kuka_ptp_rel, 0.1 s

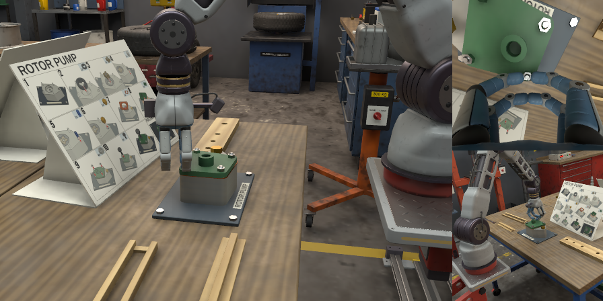R joints -18 27 112 0 41 -91, 788 155 75, 1 0 -100, -32 95 0, 9, tips 18 -12 130, 18 13 130, -18 6 128, -18 -6 128. Torso joints 344. Base. Camera 554 924 405, 16 -92 -34, -98 -18 1

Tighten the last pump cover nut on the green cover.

PTP_REL {A1 0.20, A2 -0.15, A3 0.28, A4 -0.54, A5 -0.06, A6 10.28}
GRIP(0.0)
SET_thumb({thumb_x -0.4, thumb_y 1.0, thumb_z -0.1})
SET_index({index_x 0.0, index_y -0.9, index_z 0.0})
SET_middle({middle_x 0.0, middle_y -1.4, middle_z -0.3})
SET_ring({ring_x 0.0, ring_y 1.4, ring_z -0.3})
